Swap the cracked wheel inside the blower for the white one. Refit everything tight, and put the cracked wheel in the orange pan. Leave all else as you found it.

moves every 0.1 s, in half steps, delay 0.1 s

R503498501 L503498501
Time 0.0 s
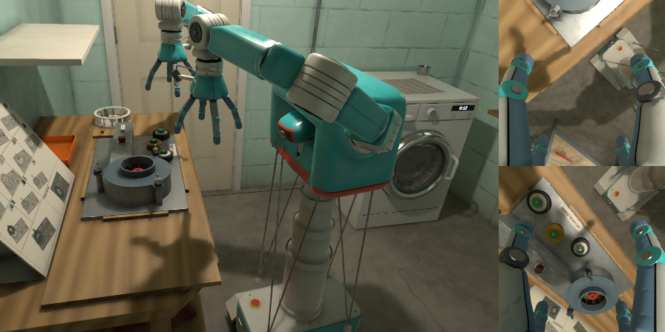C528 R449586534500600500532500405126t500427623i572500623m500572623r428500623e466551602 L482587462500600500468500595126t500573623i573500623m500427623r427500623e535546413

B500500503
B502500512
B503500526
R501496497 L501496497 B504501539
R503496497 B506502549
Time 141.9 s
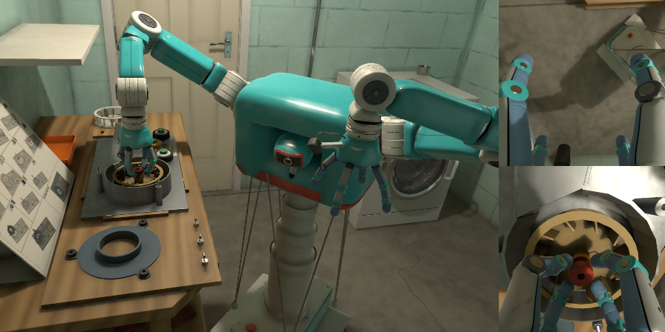C528 R434628481500600500595500470032t500477623i523500623m500523623r477500623e425552548 L555597412500600501417500556126t500573623i573500623m500427623r427500623e624566411

R501496502
Rt500505500i495500500m500495500r504500500
Ri494500500m500494500r505500500
R501498502500496500500t500506500
R501498502500488500500t500505500i494500500m500494500r505500500
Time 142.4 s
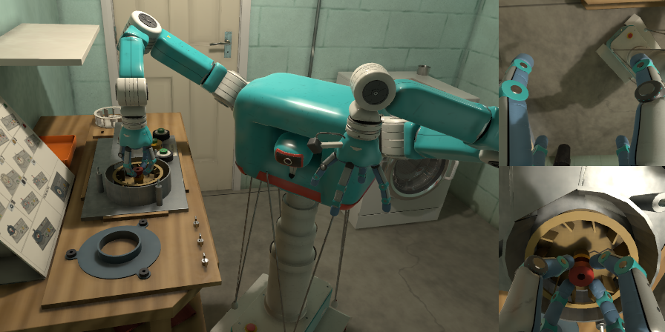C528 R434628481500600500595500468026t500480623i520500624m500520624r480500623e425552548 L555597412500600500417500556126t500573623i573500623m500427623r427500623e624565411

R501498502500474500500t500502499i498500499m500498499r501500499
R503498501500440500500t500506496i490500495m500490495r508500496
R502498499500406500500t500511494i483500491m500483491r516500492
R502498499500388500500t500515492i479500488m500480488r520500489e492512502
R502496499500386500500i480500489m500481489r519500490
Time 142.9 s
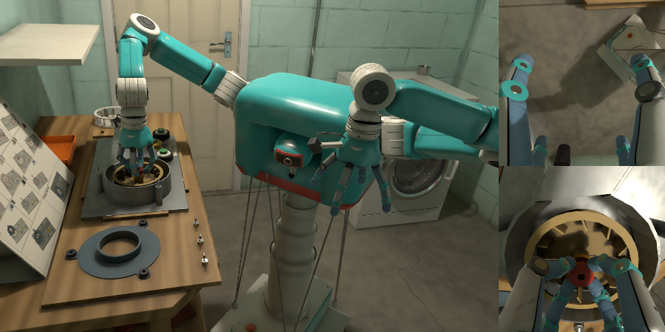C528 R434628481500600500599500512021t500482623i517500623m500517623r482500622e423554549 L555597412500600500417500556126t500573623i573500623m500427623r427500623e624566411

R502496499500386500500m500481490r518500491
R502496499500386500500e492512502
R502496499500386500500
R502496499500386500500
R502496499500384500500e494510502
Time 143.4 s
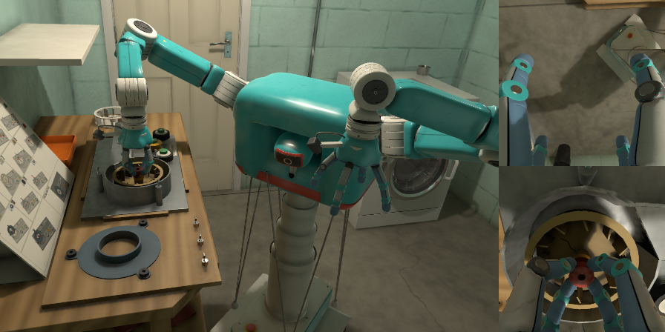C528 R433628481500600500538500592020t500483623i517500623m500517623r483500622e421558549 L555597412500600500417500556126t500573623i573500623m500427623r427500623e624565411

R504496501500384500500
R504496501500386500500
R504496501500386500500
R504496501500386500500e497508499
R504496501502386499500
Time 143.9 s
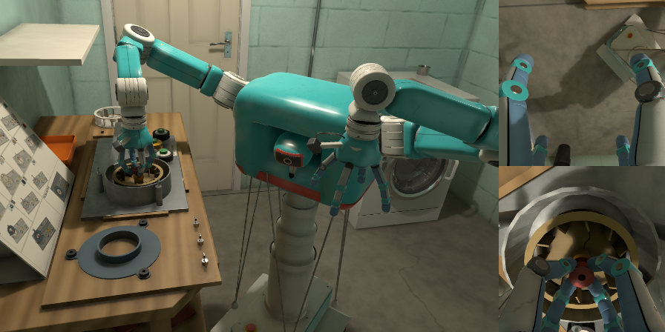C528 R433628481500600500437500578020t500483623i517500623m500517623r483500622e419561550 L555597412500600500417500556126t500573623i573500623m500427623r427500623e624565411

R504496501502386499500
R504496501500384500500
R504496501500386500500e496506501
R504496501500386500500
R504496501500386500500
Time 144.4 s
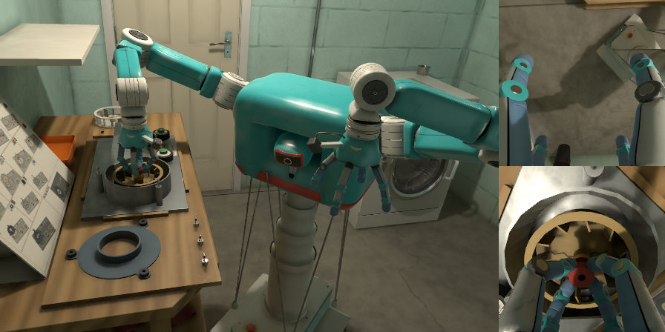C528 R433628481500600500401500483020t500483623i517500623m500517623r483500622e418564550 L555597412500600500417500556126t500573623i573500623m500427623r427500623e624565411

R504496501500394500500
R504490501502432499500e500500500
R503486501502474499500
hold
hold
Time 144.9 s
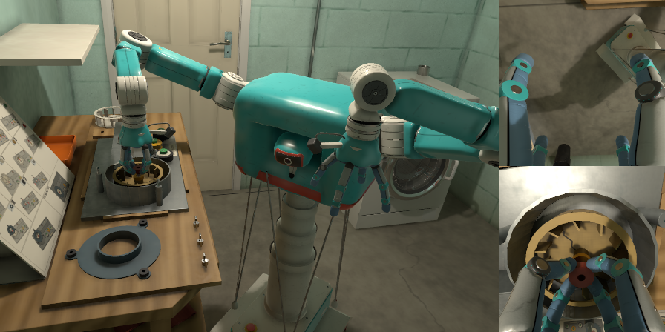C528 R434627481500600501438500421020t500483623i516500623m500517623r483500623e418565550 L555598412500600501417500556126t500573623i573500623m500427623r427500623e624565411

hold
hold
R501484502
R502468499498502501500
R509452489498512501500
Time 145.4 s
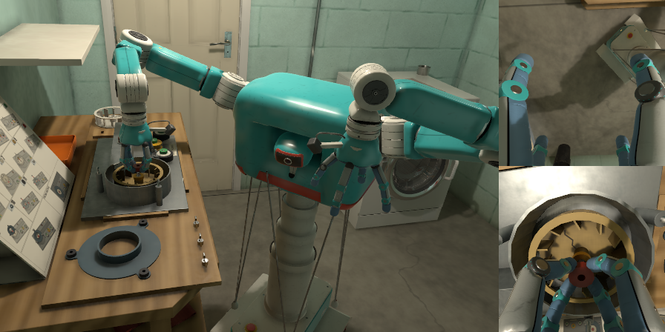C528 R434626481500600501438500421020t500483623i516500623m500517623r483500623e418565550 L555597412500600500417500556126t500573623i573500623m500427623r427500623e624565411

R519446475500522500500
R536460453500528500500
R548478434500532500500e525478427
R554492426500534500500
R556496426500536500500
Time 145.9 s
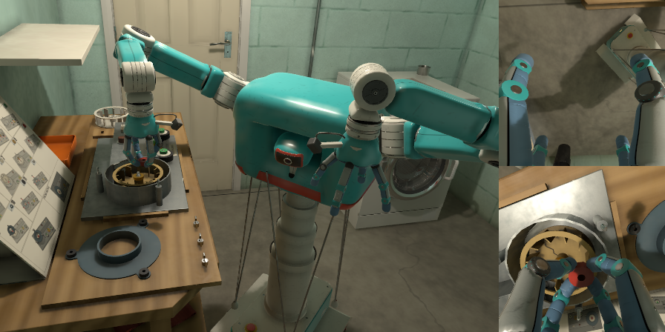C528 R442616469500600500421500438020t500483623i516500623m500517623r483500623e422560540 L555597412500600500417500556126t500573623i573500623m500427623r427500623e624565411

R556498426500536500500
R556500426498534501500
R555508428498534501500
R554518431498534501500e549502428
R545538437500534500500
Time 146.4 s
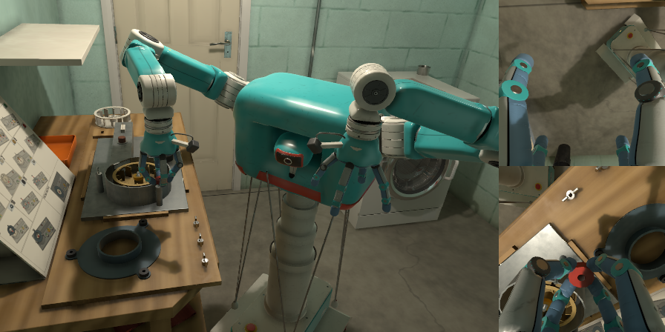C528 R455617450500600500407500464020t500483623i516500623m500517623r483500623e432559518 L555597412500600500417500556126t500573623i573500623m500427623r427500623e624565411

R538556446498534501500
R533572458497534499500
R527576466497534499500
R518572478500528500500
R511562488500520500500
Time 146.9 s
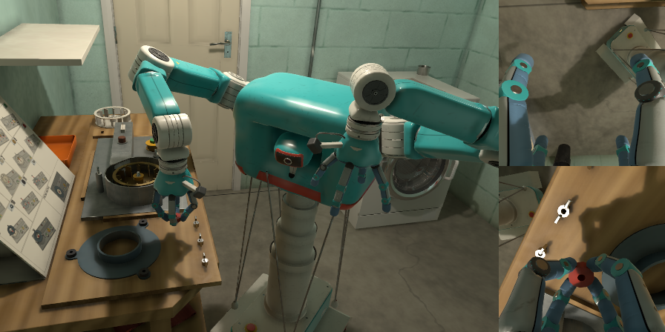C528 R465635435500600501400500499020t500483623i516500623m500517623r483500623e441566502 L555597412500600500417500556126t500573623i573500623m500427623r427500623e624565411

R505544496498510501500
R501524502498504501500
R501510502
R501504502t500513494m500481489r519500490
hold
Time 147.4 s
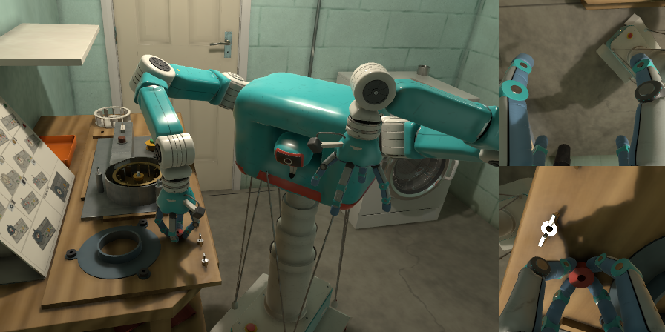C528 R466643434500600500400500506020t500483623i516500623m500517623r483500623e442571499 L555597413500600500417500556126t500573623i573500623m500427623r427500623e624565411

hold
Rt500507497i490500495m500490495r510500495
Rt500501500i499500500m500500501r501500500
Rt500499500i501500500m500501500r499500500
Rt500497500i503500500m500503500r497500500
Rt500496500i504500500m500503500r496500500
Rt500493500i508500500m500508500r493500500
Rt500492500i509500500m500509500r493500500
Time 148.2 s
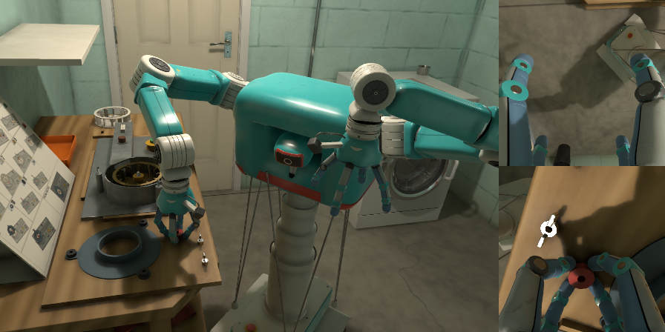C528 R466644434500600500400500506025t500481623i519500623m500519623r480500623e442571499 L555598412500600500417500556126t500573623i573500623m500427623r427500623e624565411

Rt500491500i509500500m500509500r492500500
Rt500493501i507500501m500508501r493500501
Rt500494501i506500501
R501486504t500501500i498500500m500498500r502500500
R499462504500500500500t500508498i489500497m500488497r511500497
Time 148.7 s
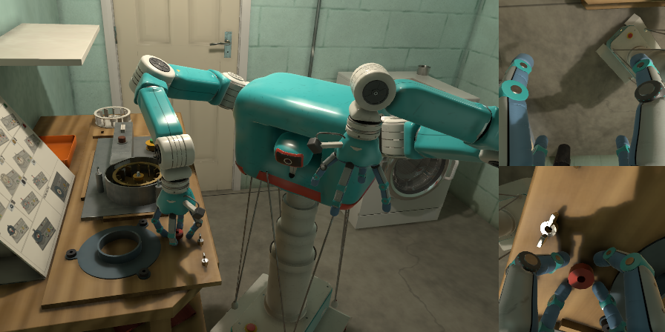C528 R466644434500600500400500506041t500473622i527500623m500527623r473500622e442572499 L555597412500600500417500556126t500573623i573500623m500427623r427500623e624565411

R493434513500518500500t500514495i480500492m500480492r520500492e500460519
R484416524500548500500t500513495i481500492m500481492r518500492e496444533
R476412537500568500500t500496502i507500503m500507503r493500503e490440543
R466416546500576500500t500491504e483442554
R459430557500576500500m500515506e478448564
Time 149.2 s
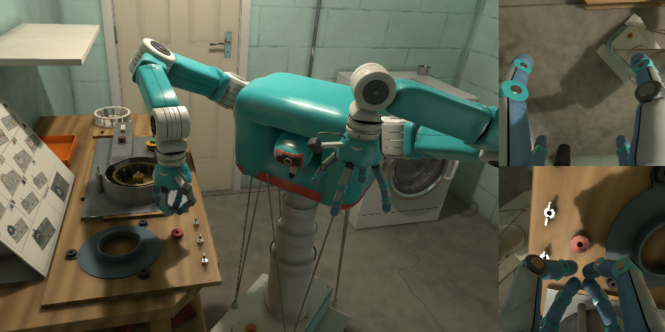C528 R463627439500600500407500536013t500484619i511500617m500511617r489500617e441560506 L555597412500600500417500556126t500573623i573500623m500427623r427500623e624565411

R453446569500578500500i507500502
R449468577500576500500
R444484581500576500500
R442494583500578500500
R444496583500578500500e476484583
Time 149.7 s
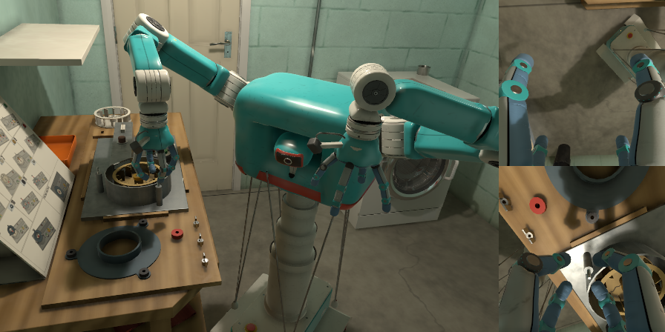C528 R450616457500600500454500589038t500474623i525500623m500526623r474500623e433550526 L555597412500600501417500556126t500573623i573500623m500427623r427500623e624565411

R444500583500576500500e480488582
R444506581500576500500
R454520567500568500500
R473536540502556499500
R487534519502538499500
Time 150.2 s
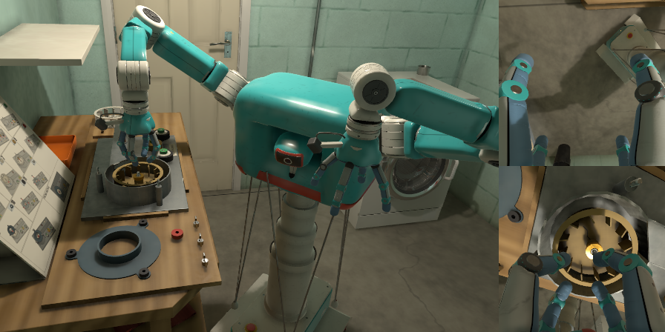C528 R435618478500600499522501598038t500474623i526500623m500526623r474500623e427549548 L555597413500600500417500556126t500573623i573500623m500427623r427500623e624565411

R496518508501518502500
hold
hold
hold
R500516500
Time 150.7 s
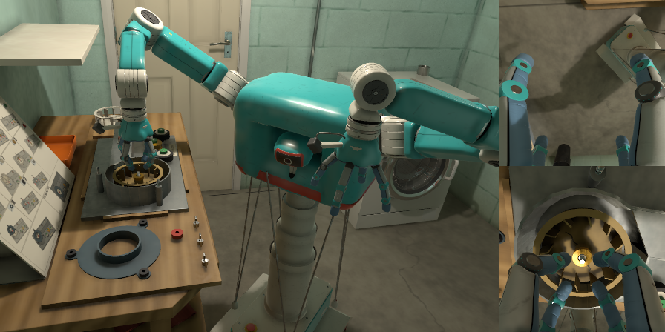C528 R434623481500600500539500592038t500474623i526500623m500526623r474500623e426550549 L555597412500600500417500556126t500573623i573500623m500427623r427500623e624565411

R499534503
R499542503499498498500
R501536502
R501520502500500500500e501502491
hold
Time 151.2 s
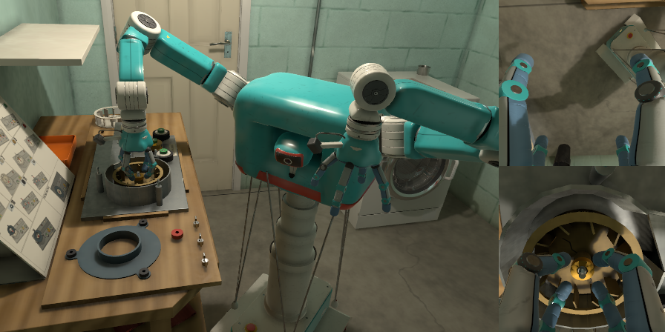C528 R434631481500600500538500592038t500474623i526500623m500526623r474500623e424553548 L555597412500600500417500556126t500573623i573500623m500427623r427500623e624565411

hold
hold
Rt500504500i496500500m500496500r504500500
Rt500511500i489500500m500489500r511500500
Rt500503499i495500498m500495498r505500498
Rt500502500i498500500m500498500r503500500
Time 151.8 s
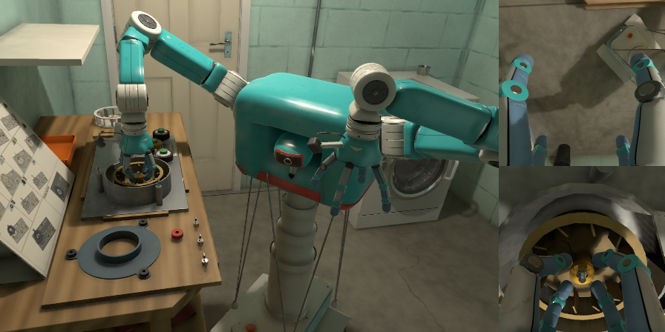C528 R434632481500600500538500592035t500476623i524500623m500524623r476500623e425552547 L555597412500600500417500556126t500573623i573500623m500427623r427500623e624565411

Rt500501500i497500500m500499500r503500500
Rt500505499i494500499m500494499r506500499
Rt500508497i489500496m500489496r511500496
Rr510500495
R501496502
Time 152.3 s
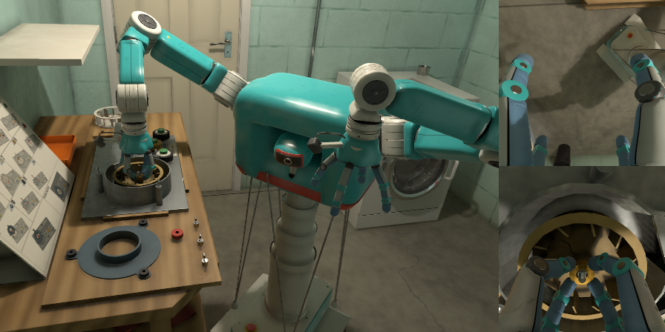C528 R434632481500600500538500592023t500482623i518500623m500518623r482500623e425552547 L555597412500600500417500556126t500573623i573500623m500427623r427500623e624565411

R501486502
R500474500
R500464500500496500500
R504454499500492500500
R510438486500484500500
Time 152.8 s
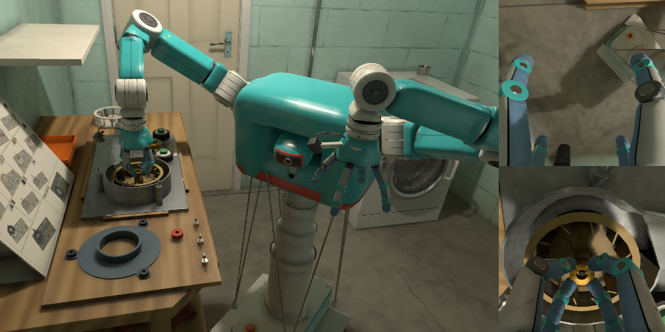C528 R433629481500600500538500593022t500482622i518500623m500518623r483500622e426551548 L555597412500600500417500556126t500573623i573500623m500427623r427500623e624566411

R521430468500476500500
R538450440500472500500
R550478419500472500500e530486417
R555496409500472500500
R557498409500470500500
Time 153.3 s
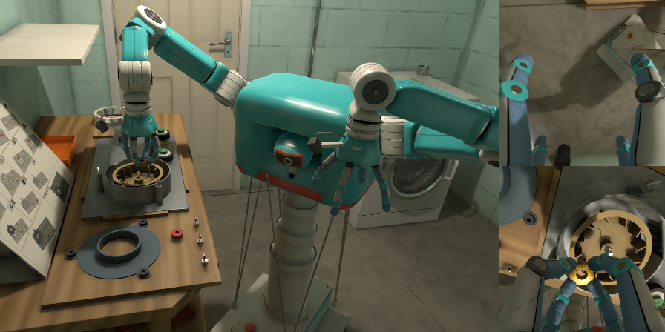C528 R441616468500600500517500599022t500482622i518500623m500518623r483500622e430547538 L555597412500600500417500556126t500573623i573500623m500427623r427500623e624565411

R558500410500470500500
R557504409498470501500
R556516411498472501500
R553530416500472500500
R551542421500470500500e551544421
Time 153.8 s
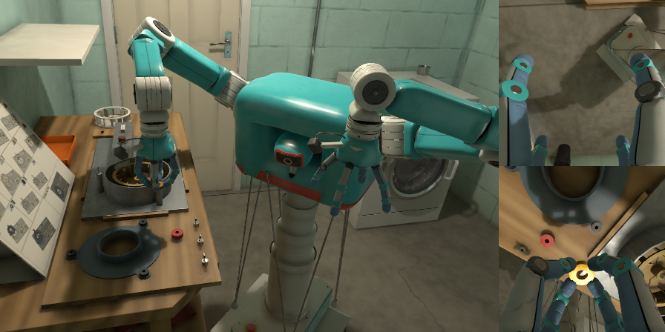C528 R455617443500600501489499599022t500482622i518500623m500518623r483500622e441552512 L555597412500600500417500556126t500573623i573500623m500427623r427500623e624565411

R549552424498470501500e554550424
R548556426498470501500
R543560432497472499500
R531564451498476501500
R518564471498482501500
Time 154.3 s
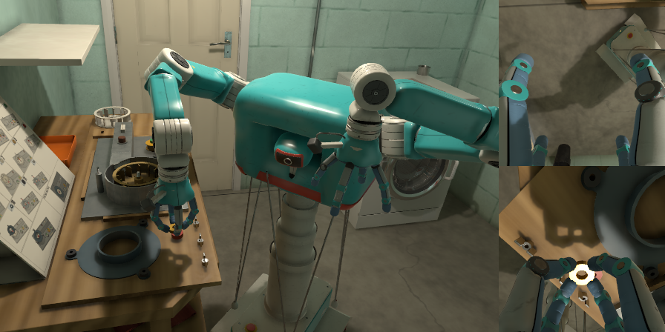C528 R468632422501600501462499593022t500482622i518500623m500518623r483500622e456568492 L555597412500600500417500556126t500573623i573500623m500427623r427500623e624565411

R509548489498490501500
R504530499
R503512501
R501502502
Ri491499496r508499497
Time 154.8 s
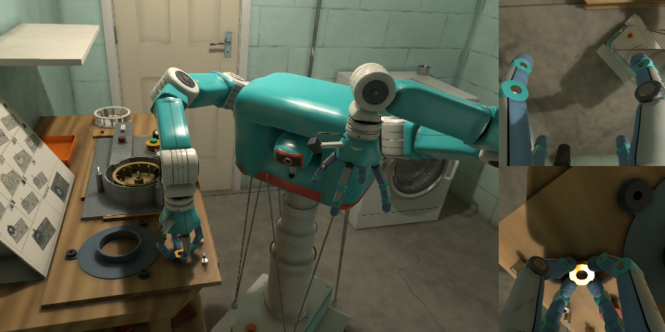C528 R470644418500600500454500589022t500482622i518500623m500518622r483500622e459576487 L555597412500600500417500556126t500573623i573500623m500427623r427500623e624565411

hold
Rt500504498i493499497m500494497r506499498
Rt500501499i498500499m500498499r502500499
Rt500499500i501500500m500501500r499500500
Rt500498500i502500500m500502500r498500500
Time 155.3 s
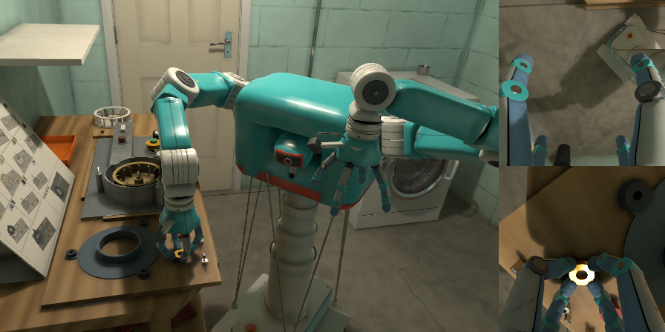C528 R470644418500600500454500589022t500482622i518500623m500518622r483500622e459576487 L555597412500600500417500556126t500573623i573500623m500427623r427500623e624565411

Rt500497500i504500500m500504500r496500500
Rt500497500
Rt500497500i504500500m500504500r496500500
R501498502t500497501r496500501
R499494503t500497501i503500501m500503501
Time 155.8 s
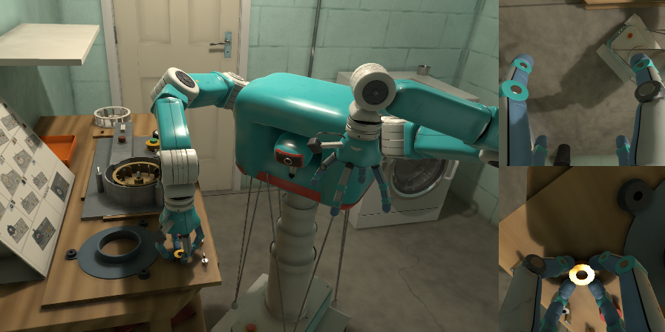C528 R470644418500600500454500589027t500480622i520500622m500520622r480500622e459576487 L555597412500600500417500556126t500573623i573500623m500427623r427500623e624565411

R497474505t500497501i503500501r497500501
R495448512i501500501
R486428530
R473424546500498500500
R461430563
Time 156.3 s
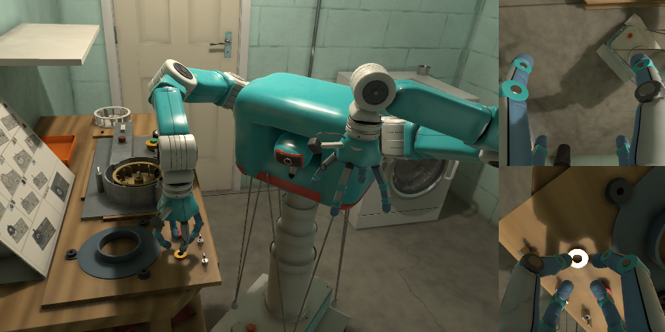C528 R469635420500600500454500589033t500476623i524500623m500523623r477500623e456570491 L555597412500600501417500556126t500573623i573500623m500427623r427500623e624565411

R458440572i501500500m500501500e448440567
R457444576
R456450579
R452460580502498499500
R449470583
